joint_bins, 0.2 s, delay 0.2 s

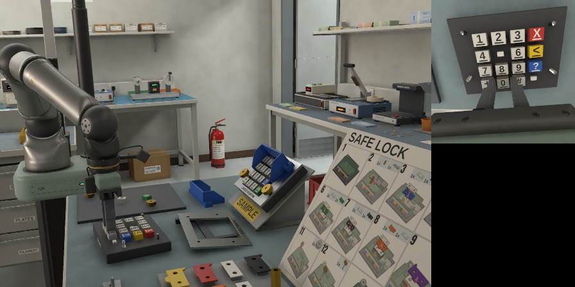R joints 8 54 40 73 -35 64 -61, 658 159 49, 1 0 -100, 99 11 1, 25. Torso joints 500. Base. Camera 1634 119 428, -94 28 -21, 29 96 -3

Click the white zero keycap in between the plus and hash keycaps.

128 127 128 128 128 129 128 0 128 128 128 128
